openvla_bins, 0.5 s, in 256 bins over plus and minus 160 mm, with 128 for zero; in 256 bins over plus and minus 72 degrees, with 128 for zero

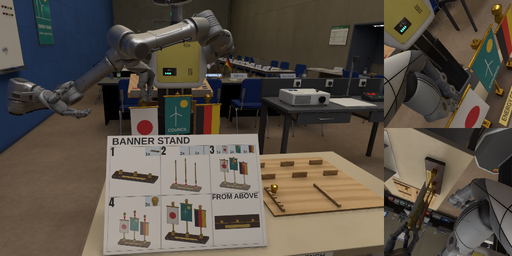R -443 -111 1027, 95 -28 -17, 33 84 44, 104, tips 9 -10 133, 25 112 135, 7 113 135, -11 113 131. L -168 -110 978, -1 95 31, -33 29 -90, 2, tips 17 -38 133, 24 -47 133, 7 -67 136, -12 -58 132. Base. Camera 509, 2 -95 -31

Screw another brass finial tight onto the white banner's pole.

128 128 128 128 128 128 255 128 128 128 128 128 128 128 128 128 128 128 128 127 129 126 128 129 128 22 128 138 131 129 121 130 128 120 130 128 122 129 128 128 128
